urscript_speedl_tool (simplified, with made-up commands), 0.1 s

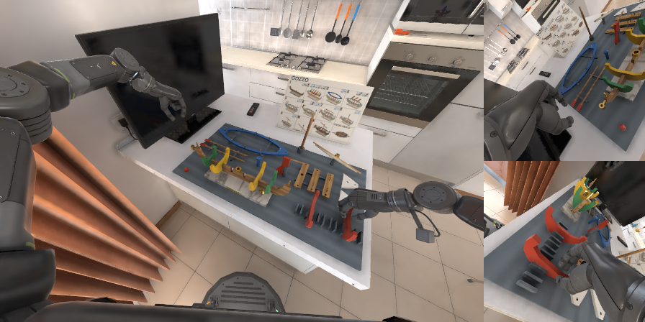R 376 540 246, 2 100 4, -88 -1 48, 16, tips 15 31 124, 24 62 126, 7 62 125, -10 40 66, -21 39 60. L -260 352 578, 1 100 0, -83 1 -55, 13, tips 15 -27 124, 16 -67 126, 6 -43 74, -10 -40 66, -22 -39 60. Base. Head 3 47. Camera 1486, 0 73 68, 100 0 0

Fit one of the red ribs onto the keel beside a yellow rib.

right: speedl(in_tool([-0.010, 0.001, 0.015, 0.00, 0.00, 0.00]), a=5)
right: rq_move(213)
right: set_thumb([0.000, 0.000, 0.000])
right: set_index([0.000, 0.000, 0.000])
right: set_middle([0.000, 0.000, 0.000])
right: set_ring([0.000, 0.000, 0.000])
right: set_little([0.000, 0.000, 0.000])
left: speedl(in_tool([0.000, 0.000, 0.000, 0.00, 0.00, 0.00]), a=5)
left: rq_move(221)
left: set_thumb([0.000, 0.000, 0.000])
left: set_index([0.000, 0.000, 0.000])
left: set_middle([0.000, 0.000, 0.000])
left: set_ring([0.000, 0.000, 0.000])
left: set_little([0.000, 0.000, 0.000])
set_base([0.000, 0.000, 0.00])
set_head([0.00, 0.00])
